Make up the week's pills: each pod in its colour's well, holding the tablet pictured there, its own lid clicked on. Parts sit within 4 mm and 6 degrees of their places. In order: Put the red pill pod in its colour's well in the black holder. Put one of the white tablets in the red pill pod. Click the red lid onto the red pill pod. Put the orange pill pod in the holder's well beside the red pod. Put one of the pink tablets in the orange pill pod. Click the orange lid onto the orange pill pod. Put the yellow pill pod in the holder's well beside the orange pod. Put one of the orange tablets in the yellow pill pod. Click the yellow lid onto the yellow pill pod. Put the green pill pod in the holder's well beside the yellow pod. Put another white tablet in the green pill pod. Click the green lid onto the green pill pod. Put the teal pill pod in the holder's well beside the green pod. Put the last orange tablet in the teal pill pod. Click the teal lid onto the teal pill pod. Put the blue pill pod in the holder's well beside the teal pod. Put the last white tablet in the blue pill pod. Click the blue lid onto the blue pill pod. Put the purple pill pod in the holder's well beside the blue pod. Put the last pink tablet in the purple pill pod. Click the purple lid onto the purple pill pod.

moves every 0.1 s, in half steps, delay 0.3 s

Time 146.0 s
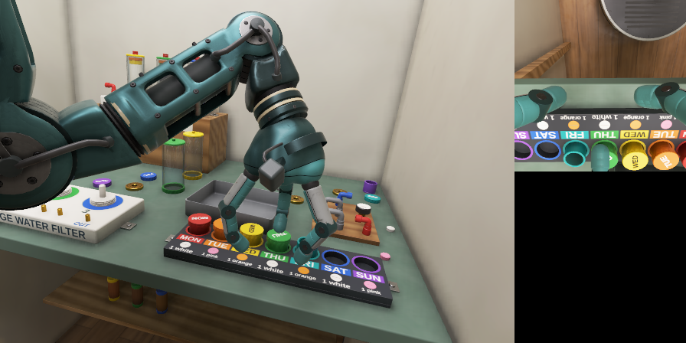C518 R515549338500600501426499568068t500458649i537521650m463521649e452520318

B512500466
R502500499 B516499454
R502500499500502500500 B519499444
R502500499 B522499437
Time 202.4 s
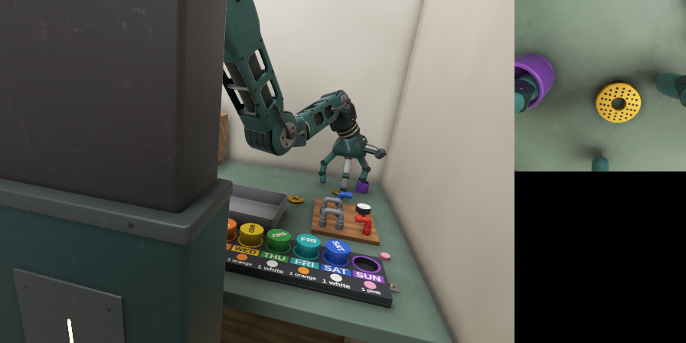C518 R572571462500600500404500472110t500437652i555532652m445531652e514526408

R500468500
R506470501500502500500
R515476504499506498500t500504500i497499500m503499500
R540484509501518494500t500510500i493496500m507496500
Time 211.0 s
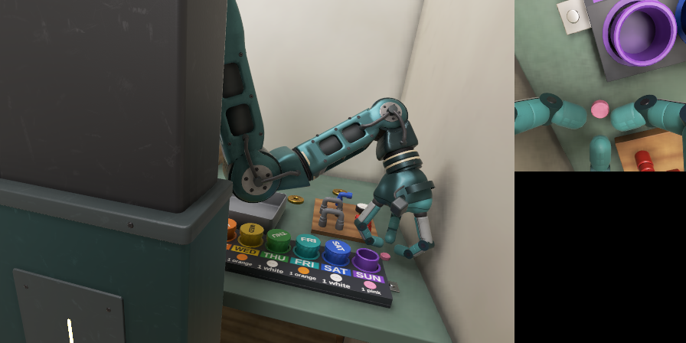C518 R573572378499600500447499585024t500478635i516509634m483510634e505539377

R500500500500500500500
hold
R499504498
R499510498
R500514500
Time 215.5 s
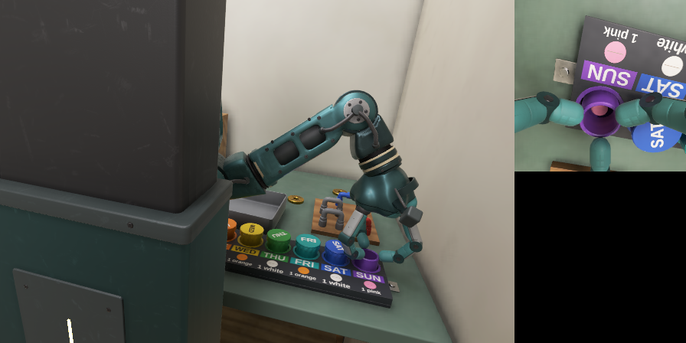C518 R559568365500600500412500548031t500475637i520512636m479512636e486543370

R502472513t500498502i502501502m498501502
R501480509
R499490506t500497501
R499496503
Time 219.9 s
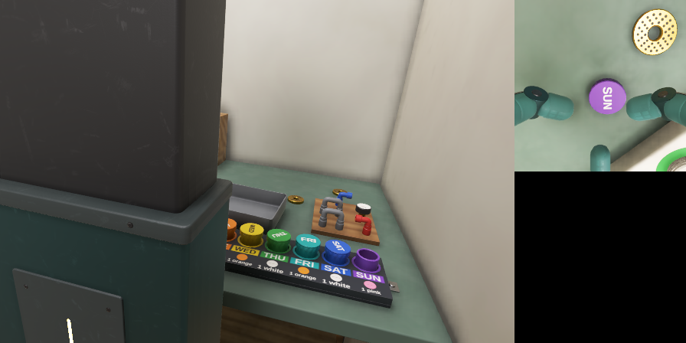C518 R408565437501600501503501400050t500466638i529517637m471517637e456538386

hold
R500500500
R500500500
hold
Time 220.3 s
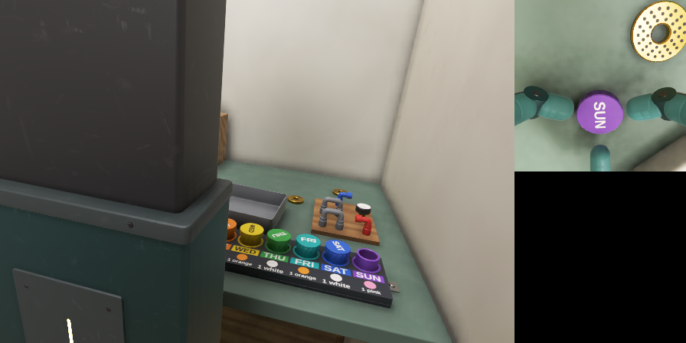C518 R409573435500600500503500400050t500466638i529517637m471517637e460539383

R500506500
R500514500
R500520500
R500518500t500504499i498499499m502499499
R500514500t500506499i496497499m504497499
R500508500
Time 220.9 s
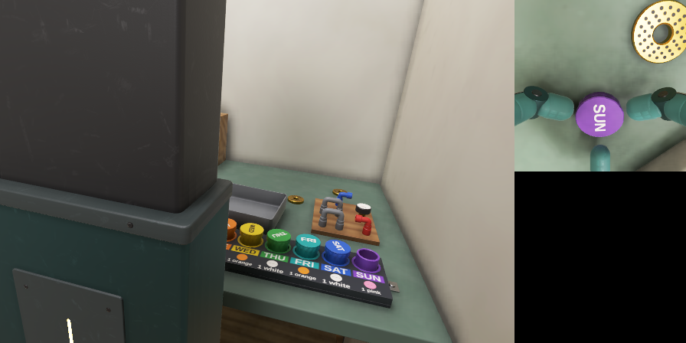C518 R409574435500600500503500400050t500466638i529517637m471517637e461539383

R500504500i496498500m504498500
Rt500502500i498499500m502499500
R500500500t500510496i490494495m510494495
R500496500t500517491i481489487m519489487
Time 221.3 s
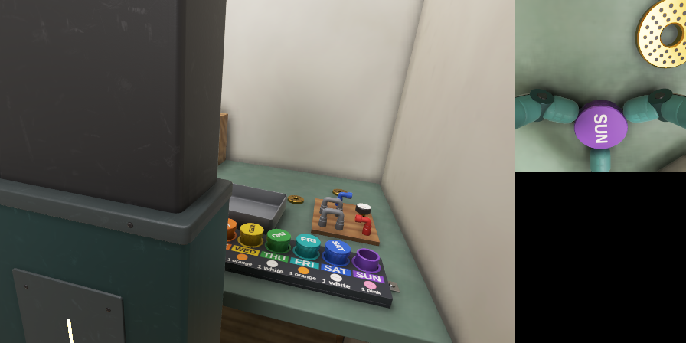C518 R409577435500600500503500400042t500471637i526515637m474515637e462540383

R499482503t500521487i475485480m525485480
R499462506
R501436509i476486482m524486482
R505414511503500501500m524487483
R519394514504500502500
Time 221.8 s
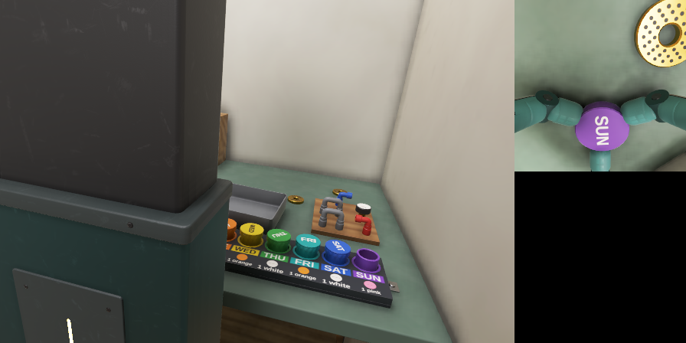C518 R409576435500600500503500400037t500475636i524514635m476514635e461540383

R537388519505502504500
R562398528509502506500
R585416534512504507500
R605442536511508502500
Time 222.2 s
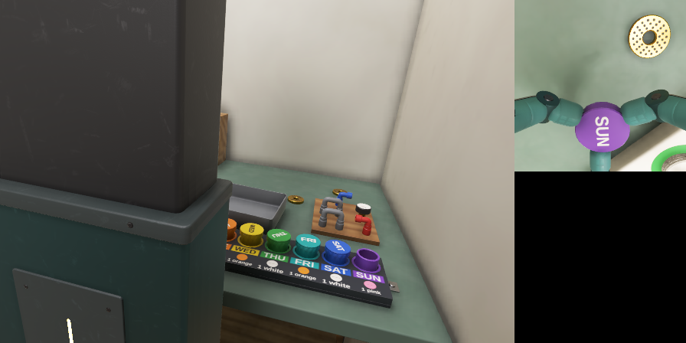C518 R410558438499600502503502400036t500475636i524514635m476514635e456537387

R616464538509514499500
R623484533507520496500
R626496527503524493500
R626506517497526492500
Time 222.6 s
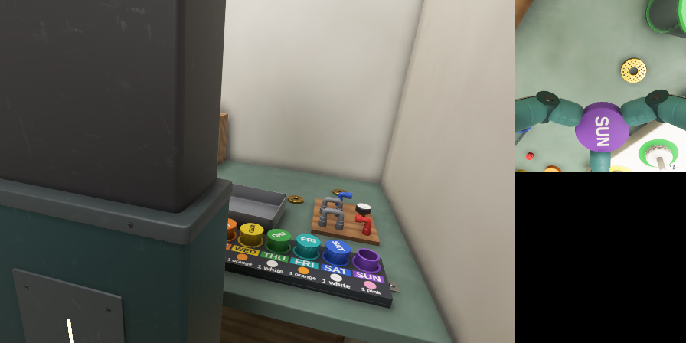C518 R427540445495599510499510400036t500476636i524514635m476514635e458537393

R628514508494530492500
R627520499494532492500
R628524489493534493500
R624526477489536495500
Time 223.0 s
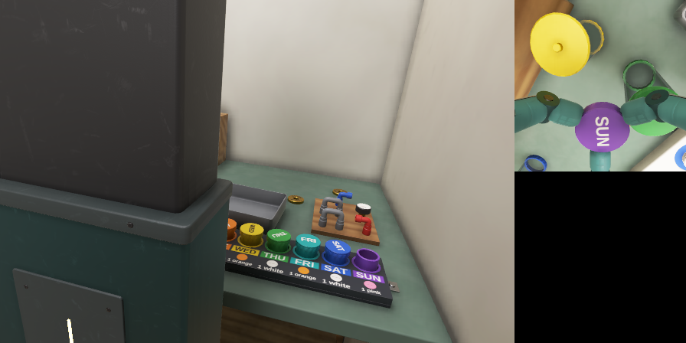C518 R455538451500599512483512402036t500476636i524514635m476514635e468538395

R622528467488538496500
R619530455488540496500i476487483m524487484
R612530445488540496500
R607528433487542499500
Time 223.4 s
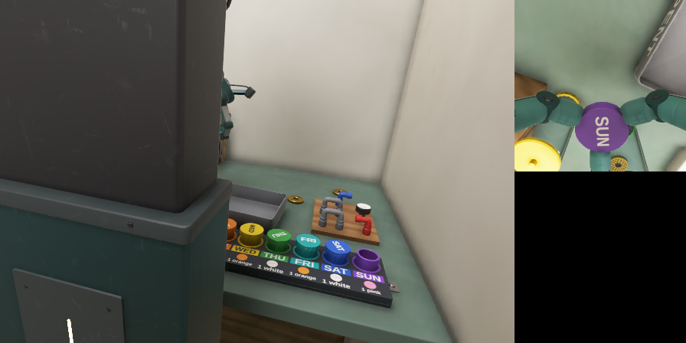C518 R482542449505600505459507409036t500476636i524514635m476514635e477540392

R603528424489546502500
R596528417492548503500i475487483m524488484
R590526408494548502500i475487483m524488484
R584522403494550502500i475487483m524488484
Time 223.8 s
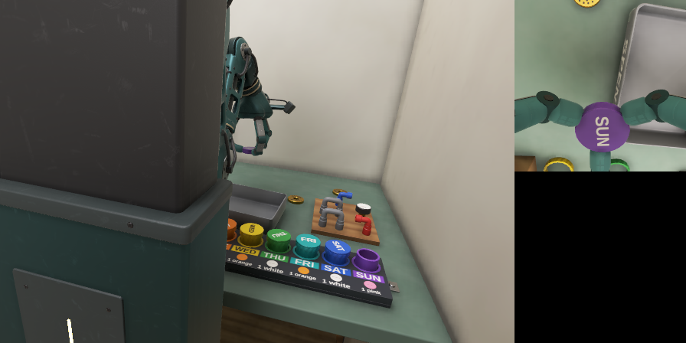C518 R507548437506600494434500425036t500476636i524514635m476514635e483541385

R579520399496552501500i475487483m524488484
R577520396499554498500i475487483m524488484
R575518392502554496500i475487483m524488484
R572518392504554495500i475487482m524488484
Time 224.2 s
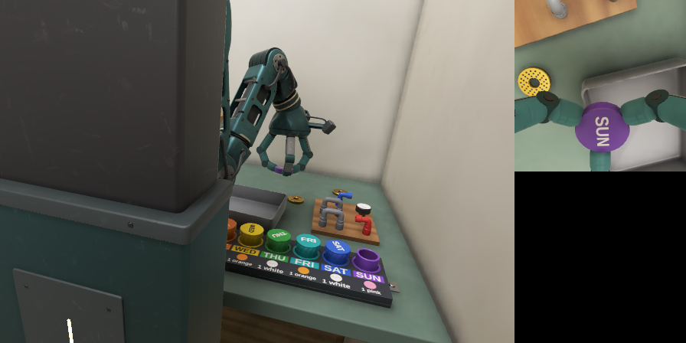C518 R527553417500599489412494453036t500476636i524514635m476514635e485542377

R568520390504556495500t500519487i475487482m524488484
R564524390506554494500i475488482m524488484
R560524395506552494500i475488482m524488484
R547526408506544494500i475488483m524488484
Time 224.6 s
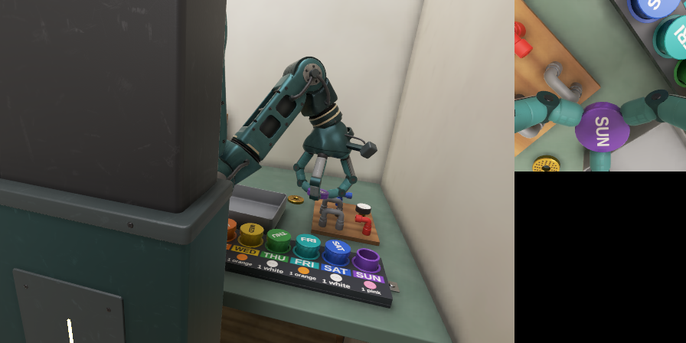C518 R543557395496600492401495491036t500476636i524514635m476514635e485543373

R535526426504536495500i475488483m524488484
R523524448502524496500i475488483m524488484
R515522468502514496500i475488482m525488484
R506514487501506497500i475488482m525488484
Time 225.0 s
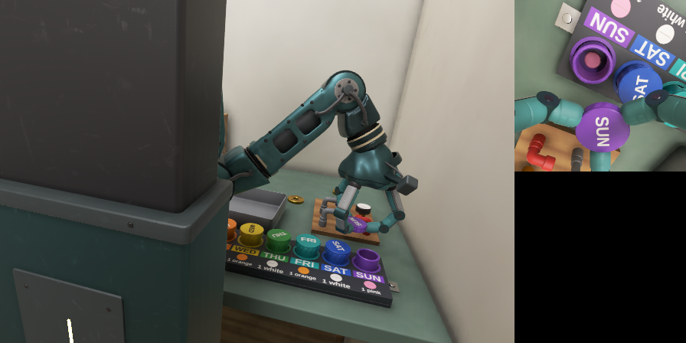C518 R555562373497600498404498528036t500476635i524514635m476514635e487542371

Ri475488482m525489484
R500500500i475488483m525489484
R500500500i475488483m525489484
Ri475488483m525489484
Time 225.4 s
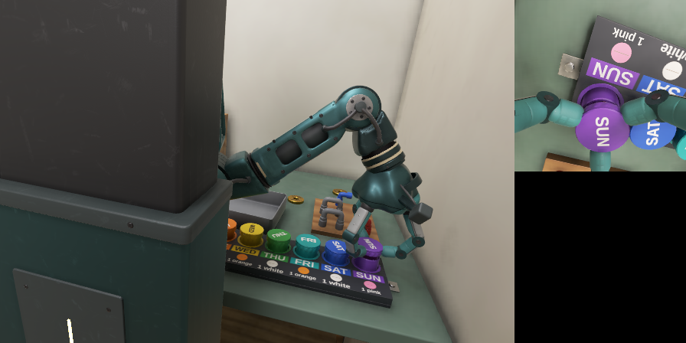C518 R559566365499600501408499540036t500476635i524514635m476514635e487543370

R502506499i475488482m525489484
R502510499i475488482m525489484
R500514500i475488482m525489484
R500516500i475488482m525489484
R500516500i475488482m525489484
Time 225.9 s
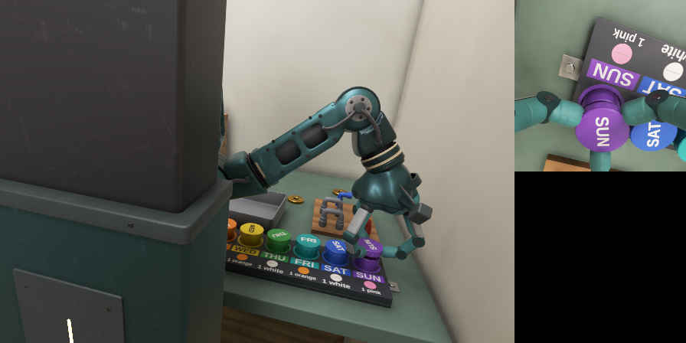C518 R559567365499600500408499540036t500476635i524514635m476514635e486543370

R500516500i475488482m525489484
R500518500t500518488i475488483m525489484
R500524500i475488484m525489484
R500530500t500517490i475489485m525489485
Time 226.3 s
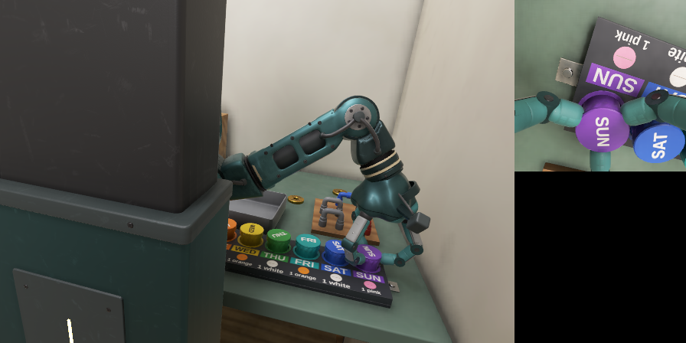C518 R559570365499600500408499540036t500476635i524514635m476514635e485543370

R500532500
R498530501
R498526501
R498512501
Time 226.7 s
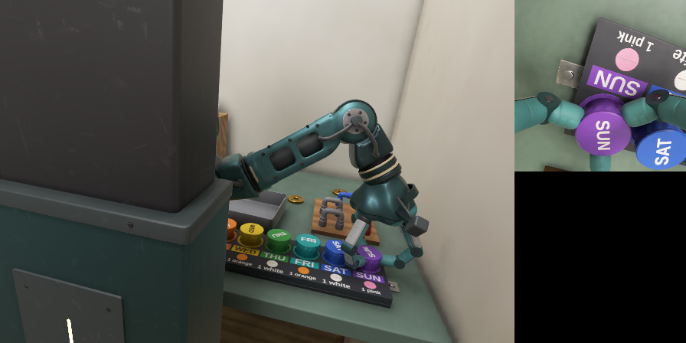C518 R559571364501600500408501540036t500477633i524514633m476514634e484543370

R498498501
R500492500
R500486500i476486484m524486484
R499484498
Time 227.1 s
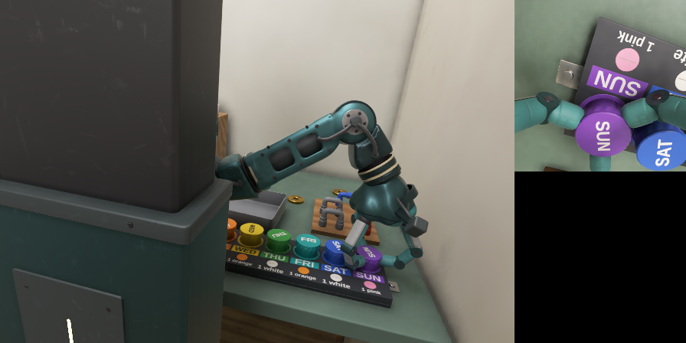C518 R559571365501600500408500540036t500476633i524514633m476514633e484543370

R499488498
hold
hold
hold
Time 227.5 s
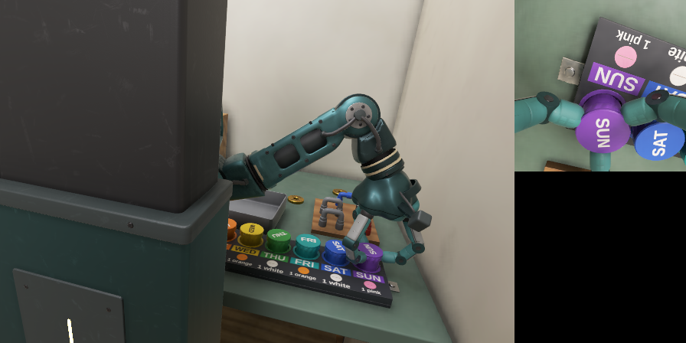C518 R559569364499600500408499540036t500476635i524514635m476514635e486543370

R501506502
R499512503t500514493i481489488m519489488
R498512501t500505498i492496497m507496497
R500508500t500499500i499500500m501500500
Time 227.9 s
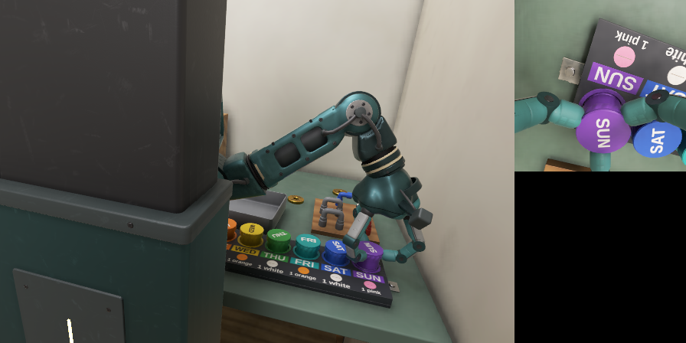C518 R559568364499600500408499540036t500476634i524514635m476514635e486543370

Rt500499499i501500500m499500500
Rt500498499i501500499
Rt500498499i501501499m499501499
R500498500i501500500
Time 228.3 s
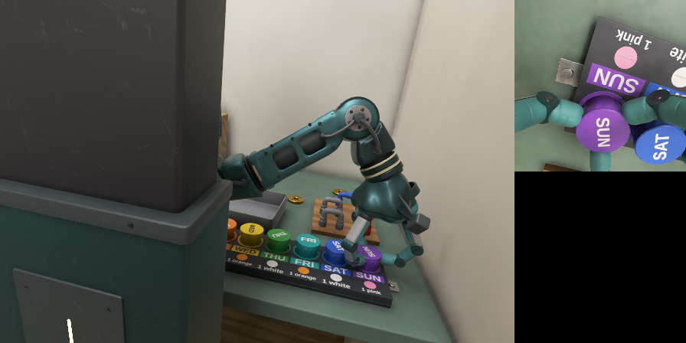C518 R559570365499600500408499540038t500475635i525514636m475514636e485543370

R500488500t500495505i506504509m493504508
R500472500t500490512i512507517m488507516
R500448500t500481517i511506514m486508516
R500428500i509505508m491505509
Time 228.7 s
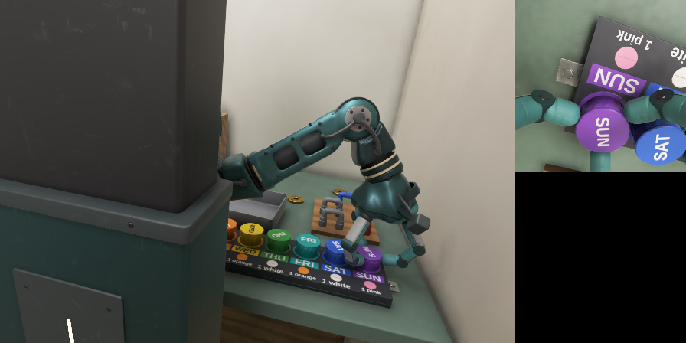C518 R559570365499600500408499540043t500472635i527516636m473515635e485543370

R500424500
R500432500
R500450500
R500468500
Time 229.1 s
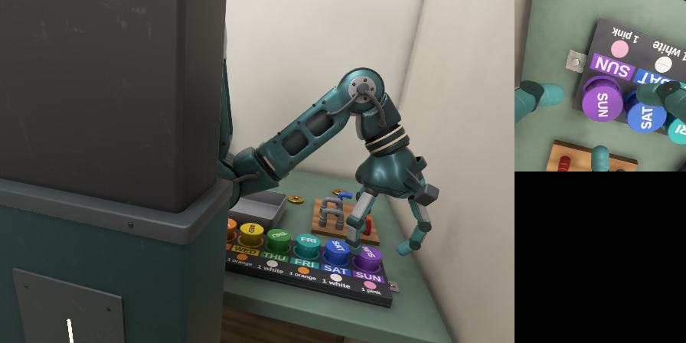C518 R559558365500600500408500540077t500454652i540523652m459524652e491542370

R500484500t500499500
hold
hold
hold
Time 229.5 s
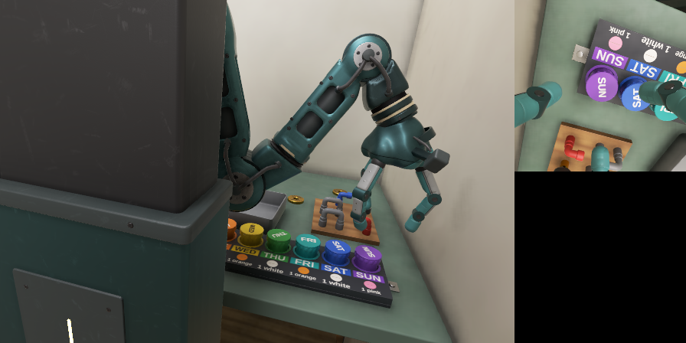C518 R559548365500600500408500540079t500452653i541524652m458524653e500540370

hold
hold
hold
hold
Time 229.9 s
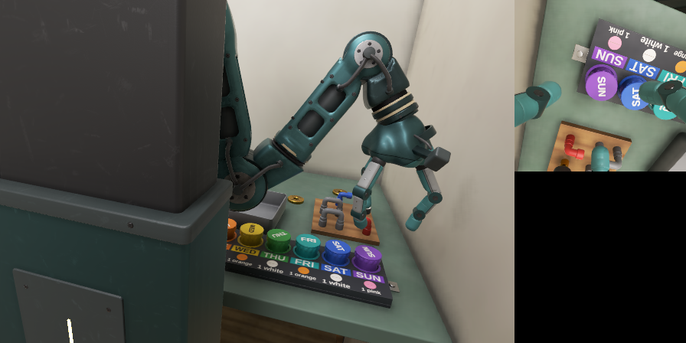C518 R559548365499600500408499540079t500452653i541524652m458524653e501540370

hold
hold
hold
hold
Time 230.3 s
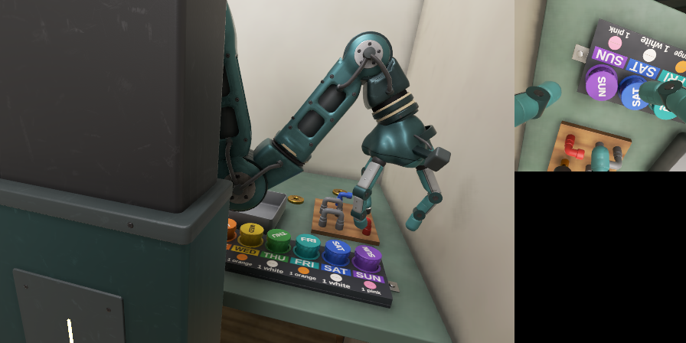C518 R559548365499600500408499540079t500452653i541524652m458524653e501540370

done
